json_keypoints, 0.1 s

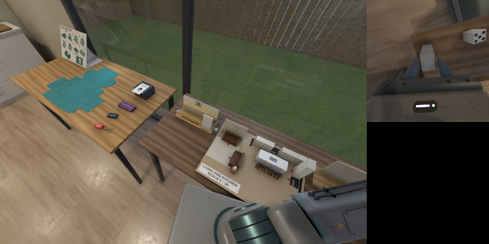R 101 -607 114, 0 1 -100, 41 91 1, 51. Base. Camera -4 172 777, 60 19 -78, 30 -95 0
{"arm": {"points": [100.5, -608.1, 234.3, 86.1, -639.5, 114.0, 115.1, -575.1, 114.5]}, "base": [0.0, 0.0, 0.000]}

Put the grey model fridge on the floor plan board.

{"arm": {"points": [100.2, -607.1, 212.1, 85.8, -638.6, 91.9, 114.8, -574.3, 92.3]}}
